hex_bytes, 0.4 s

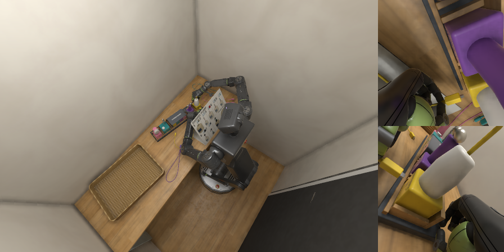R -35 1420 1004, -23 97 2, -88 -20 -44, 0, tips 17 37 106, 19 56 108, 6 43 74, -10 40 66, -21 39 60. L 40 1389 869, 59 19 79, 2 -98 21, 0, tips 17 -38 105, 19 -52 107, 7 -45 63, -10 -42 56, -22 -42 51. Base. Camera 1449, -6 89 45, 100 7 0

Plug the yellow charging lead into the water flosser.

80880380E800800800FF68008008008008008008008008008008008008008008007F77F4817800800800FFF800800800800800800800800800800800800800800800800800800
